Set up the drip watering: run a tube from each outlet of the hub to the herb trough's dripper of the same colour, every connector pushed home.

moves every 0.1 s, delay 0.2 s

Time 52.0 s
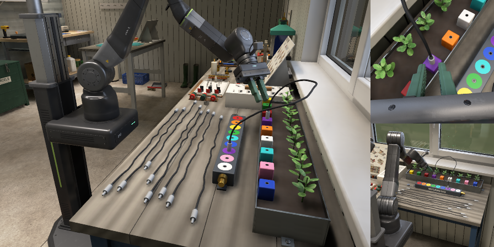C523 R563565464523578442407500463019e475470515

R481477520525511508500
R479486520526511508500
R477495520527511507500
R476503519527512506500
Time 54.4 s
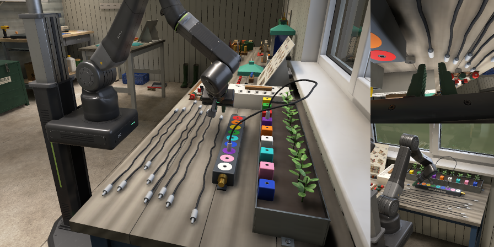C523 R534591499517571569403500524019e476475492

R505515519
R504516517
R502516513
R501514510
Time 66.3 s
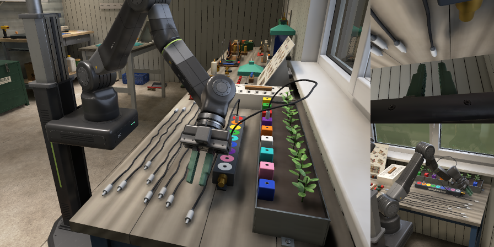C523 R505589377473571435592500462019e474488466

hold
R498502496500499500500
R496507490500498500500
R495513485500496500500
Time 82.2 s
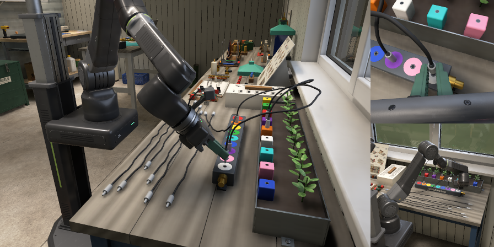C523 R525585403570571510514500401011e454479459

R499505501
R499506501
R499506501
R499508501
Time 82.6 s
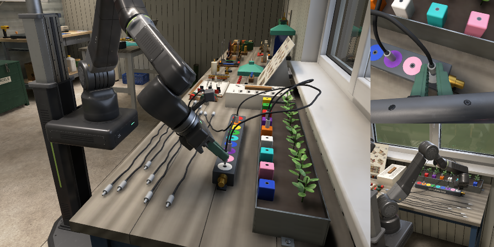C523 R525587403570571510514500401011e454480458

R499509501
R499512501
R499515501
R499518501
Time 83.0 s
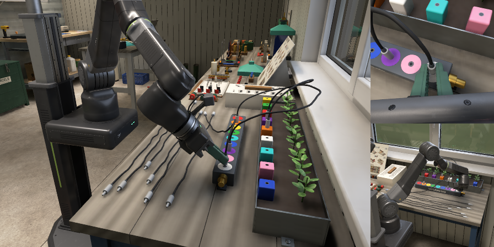C523 R525590403571570510514500401011e455482457

R500521501
R500519501
R500517501
R500512501
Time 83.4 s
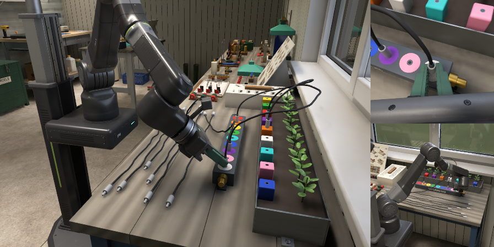C523 R525591403572568510514499401011e455483455

R500506501
R499501501
R499498501
R499497501
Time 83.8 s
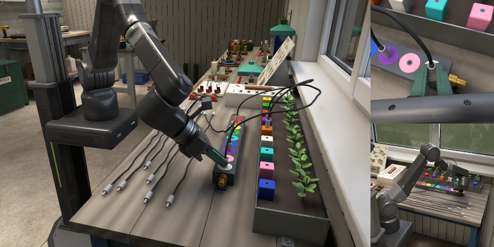C523 R525591403571569510514500401011e455482456

hold
hold
R499497501499501500510
R499497501499501500508
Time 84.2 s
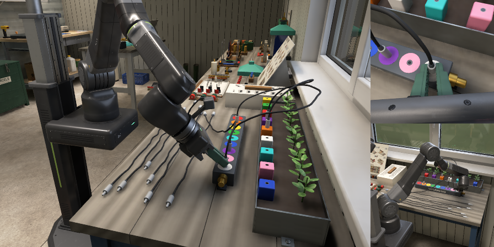C523 R525591403570571510514500401011e455482457

R499497501500500500500
hold
R495495501
R487486500
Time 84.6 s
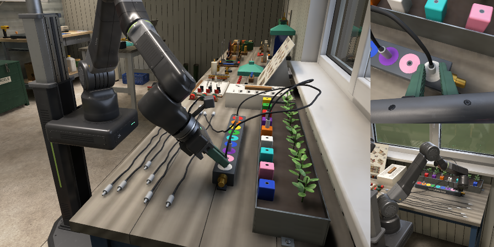C523 R525590403570571510514500401021e455482457

R480473499
R476462500500501501500
R477454506499504504500
R480449515499508508500
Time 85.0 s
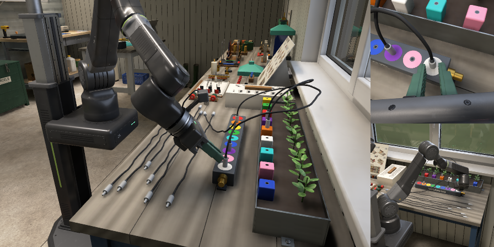C523 R519583402570571510514500401019e449475461

R485451526499512512500
R491459536499515515500
R496469541500516516500
R499478542501515516500
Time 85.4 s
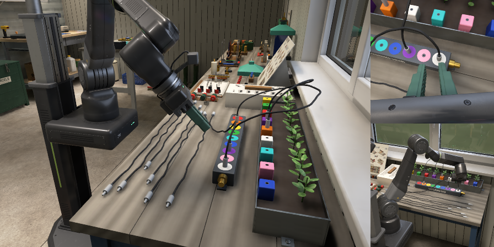C523 R512563410561579500500500400019e441461483

R501486542503516516500
R502491542504517516500
R503493543505518517500
R504495545506520518500
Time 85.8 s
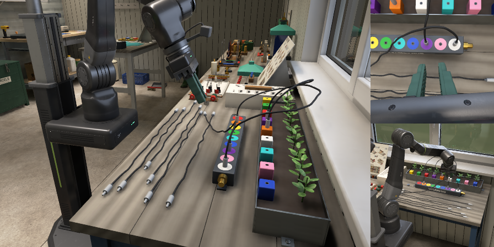C523 R512554428539591491477500403019e438456499

R505498546508521519500
R505501545510521519500
R505504544512521518500
R505505545513522517500
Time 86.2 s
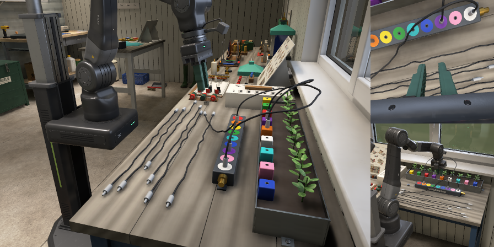C523 R514552446511599493450500413019e444456504

R506507545515522516500
R506509545516522514500
R507512546518521513500
R507514547519521512500
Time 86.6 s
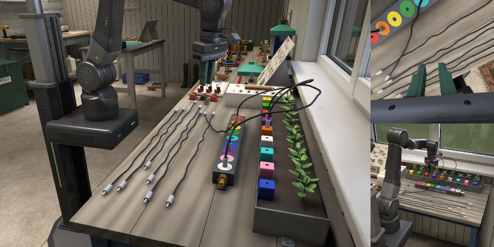C523 R517555465488598513425499433019e454460504

R508519549519522510500
R508524551520522509500
R508531550520521507500
R508537547518519505500
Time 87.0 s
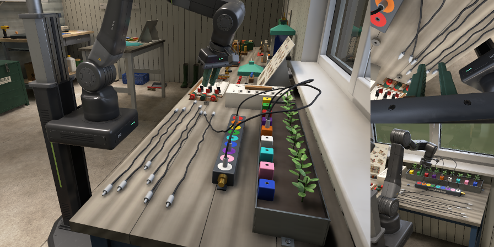C523 R521562485481589542409499459019e463465502

R506540540515516503500
R503539531512512501500
R501536522508508500500
R500531515504504500500
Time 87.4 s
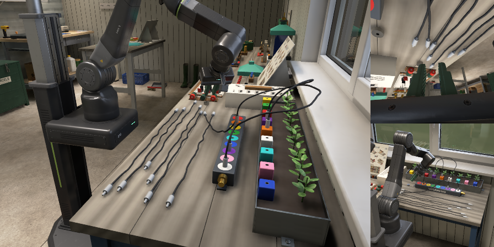C523 R524578503488575565401499483019e472471499

R500521509
R500509504501501499500
hold
hold
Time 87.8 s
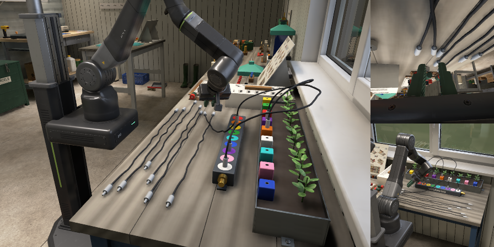C523 R524589509491571570401499488019e478475498

hold
hold
R499500500
R499500499
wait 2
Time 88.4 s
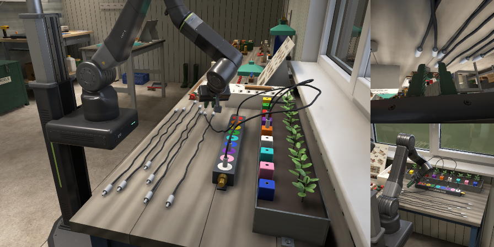C523 R524589509492570570401500488019e478475498

hold
R498503507500502500497
R496507513500504500500
R494511517500507500500
R494513519499508500500
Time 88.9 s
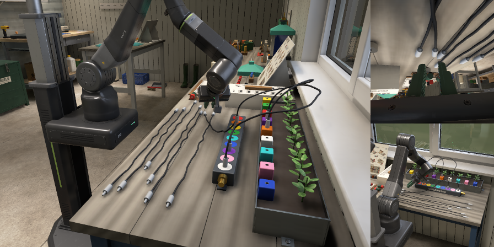C523 R524590510493570571400500490019e478475499

R494514519500506500500
R495514517
R497514513500501500500
R499511510
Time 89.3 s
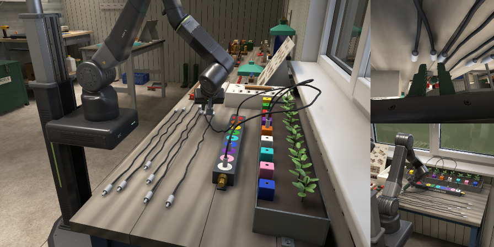C523 R522596518499571571400500499016e479475501

R502508505
R503505501
R503505500
R501505500
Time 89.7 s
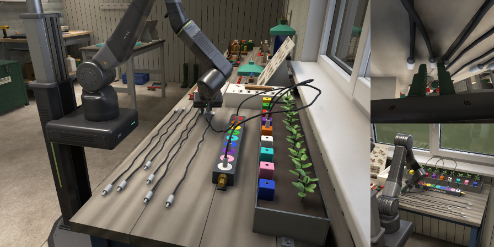C523 R522601521500571571400500500016e482477502

R499503500
R499501500
hold
R499500500500500500484
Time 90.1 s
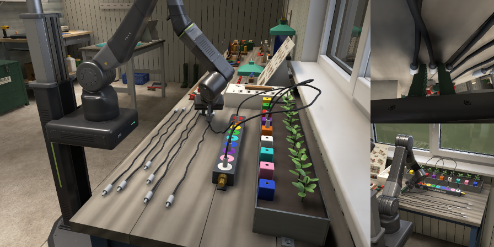C523 R523602521500571571400500500016e483478502

hold
hold
hold
hold
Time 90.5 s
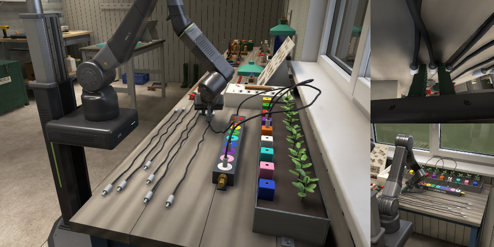C523 R523602521500571571400500500012e483479502

hold
R500488498
R500475494
R502462489498500500500
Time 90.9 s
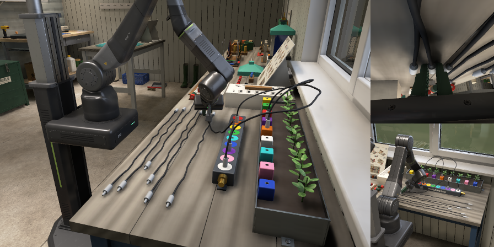C523 R523601521500571571400500500011e482478502

R504455485497499500500
R506448480494498500500
R508445476490498499500
R510445473487498499500
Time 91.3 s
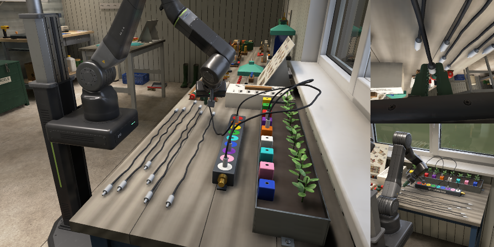C523 R525582515499574567400500498011e470468504

R512446471486498499500
R513448468484497499500
R513449466482497499500
R514450464480497499500
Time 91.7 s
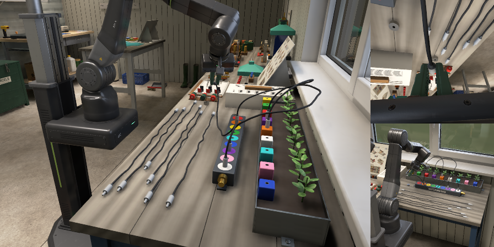C523 R530559502498586550400500495011e458461507

R515451461479496498500
R516453459478496497500
R516456457478496497500
R517461455477496497500
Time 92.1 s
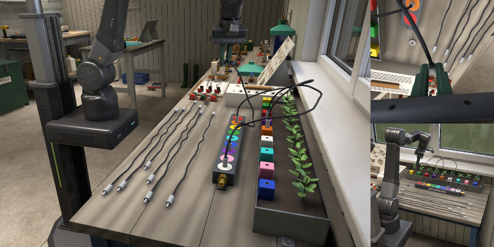C523 R536539485498597522401500490011e455460509

R517466452477496497500
R518472449477496496500
R518478447477496495500
R518487445477496495500
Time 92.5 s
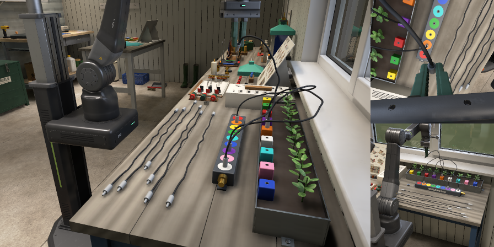C523 R543524465502599490401500484011e458461509

R517496444477496495500
R517508445479496495500
R516519448480496495500
R514533454481496496500
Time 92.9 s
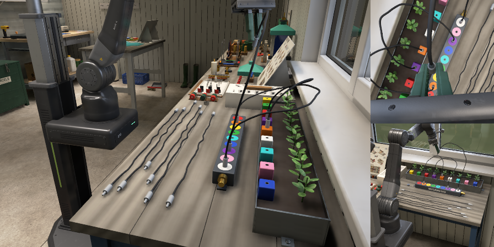C523 R551521441509591459402500479011e463464505

R511544462483496496500
R508554473485497496500
R504560482488497496500
R502562490491497497500
